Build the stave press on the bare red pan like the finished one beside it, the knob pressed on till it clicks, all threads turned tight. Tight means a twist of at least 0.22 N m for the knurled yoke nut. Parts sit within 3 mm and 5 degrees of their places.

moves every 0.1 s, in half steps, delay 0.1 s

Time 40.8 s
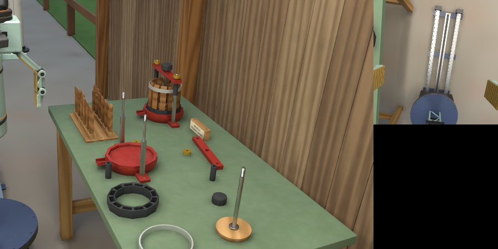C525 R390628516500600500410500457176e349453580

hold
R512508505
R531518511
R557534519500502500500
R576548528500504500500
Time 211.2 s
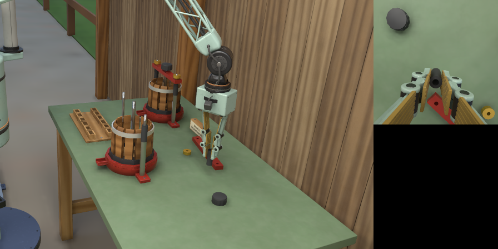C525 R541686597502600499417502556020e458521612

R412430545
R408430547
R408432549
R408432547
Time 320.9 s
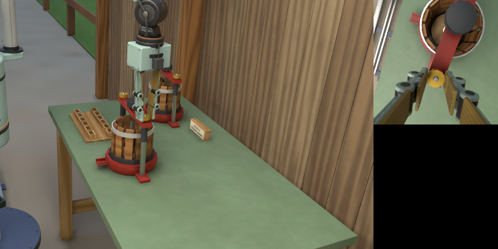C525 R482652589500600500583500556032e418470607

R500500500500582500500
R500500500500582500500
R500500500500582500500
R500500500500580500500
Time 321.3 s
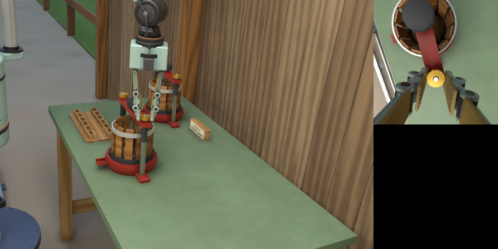C525 R482652589500600500600500497032e418470607

R500500500500580500500
R502500500500582500500
R502500500500582500500
R502500500500582500500
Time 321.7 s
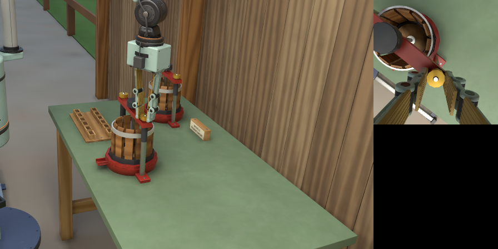C525 R482652589500600500575500434032e418470608

R502500500500582500500
R502500500500580498500
R502500498500580498500
R502500498502582498500
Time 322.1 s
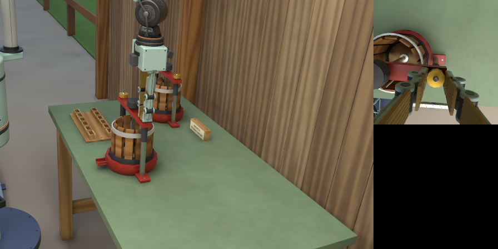C525 R482652589500600500531500405032e418470608

R502500498500582500500
R502500498500580500500
R502500498500580500500
R502500498500582498500
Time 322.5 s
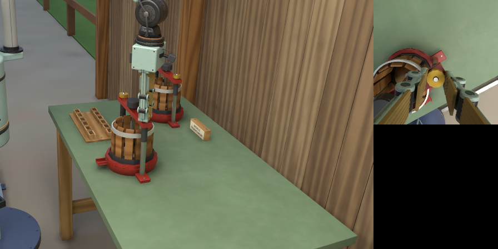C525 R482653589500600500470500405032e419470608

R502500498500582498500
R502500498500582500500
R502500498500582500500
R500500498500582498500
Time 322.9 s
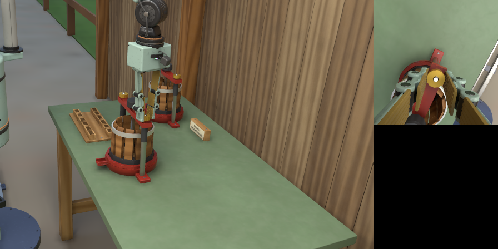C525 R482653589499600500420500440032e419470608

R500500498500580498500
R500500498500580500500
R500500498500582500500
R500500498500582500500
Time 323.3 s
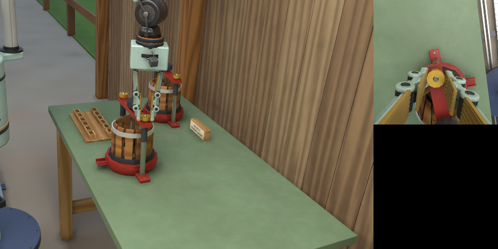C525 R482653589500600500400500505032e419470607

R500500498500582500500
R500500498500582500500
R500500498500580500500
R500500498500580500500
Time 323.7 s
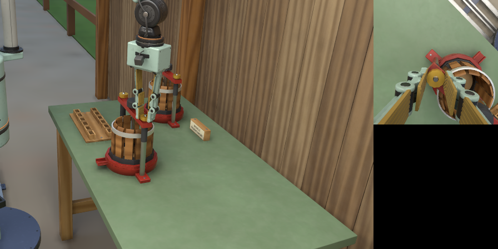C525 R482653589500600500417500556032e419470607

R500500498500582500500
R500500498500582500500
R500500498500582500500
R500500498500580500500
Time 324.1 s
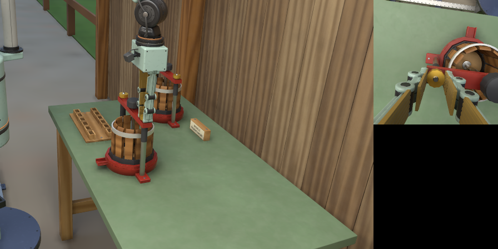C525 R482653589500600500472500596032e418470607

R500500498500566500511
R500500498500542500500
R500500500500502500500
R500500500500456500500
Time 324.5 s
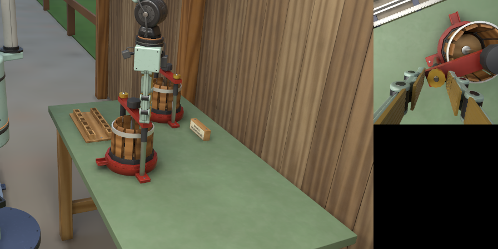C525 R482653589500600500502500600043e418470607

R500500500500426500500
R500500500500416500500
R500502500500418500500
R500502500500418500500
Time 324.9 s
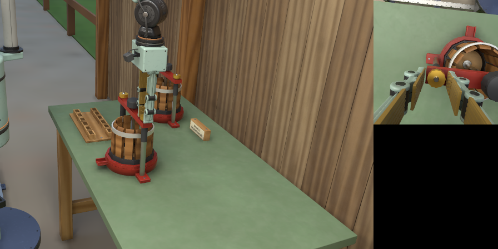C525 R482653589500600500453500588043e418470607

R500500500500418500500
R500498500500418500500
R500500500500420500500
R500500500500420500500
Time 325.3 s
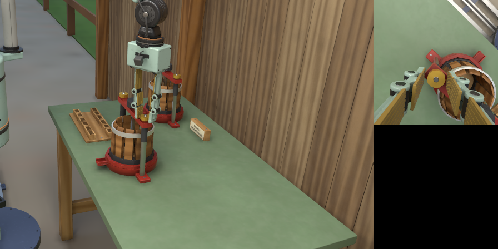C525 R482653589500600500410500544043e419470607

R500500500500420500500
R500500500500418500500
R500500500500418500500
R500500500500418500500
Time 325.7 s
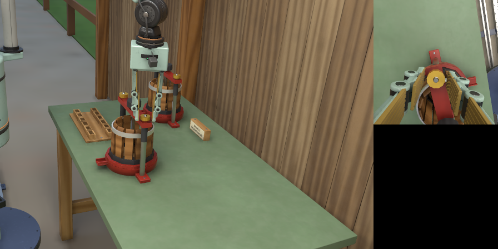C525 R482653589500600500401500484043e419471607

R500500500500420500500
R500500500500420500500
R500500500500420500500
R500500500500418500500
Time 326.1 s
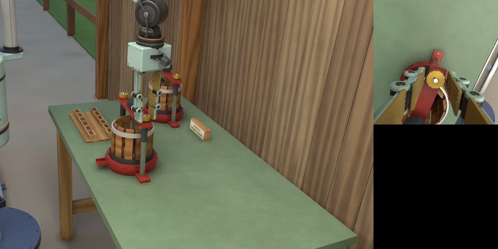C525 R482653589500600500428500430043e419471607

R500500500500418500500
R500500500500420500500
R500500500500420500500
R500500500500418500500
